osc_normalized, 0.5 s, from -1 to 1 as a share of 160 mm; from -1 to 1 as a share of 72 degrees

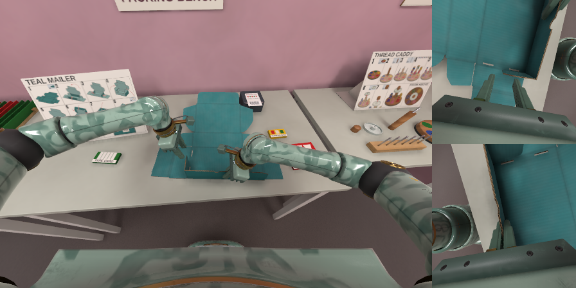R 382 -41 845, 2 40 -91, 100 -3 1, 3. L 461 134 900, -1 -22 -97, -100 3 0, 39. Base. Head 0 53. Camera 137 0 1375, 60 0 -80, 0 -100 0

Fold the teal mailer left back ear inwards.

[0.000, 0.000, 0.000, 0.000, 0.000, 0.000, 1.00, 0.560, 0.362, -0.044, -0.262, 0.010, -0.004, 1.00, 0.000, 0.000, 0.000, 0.000, 0.000]
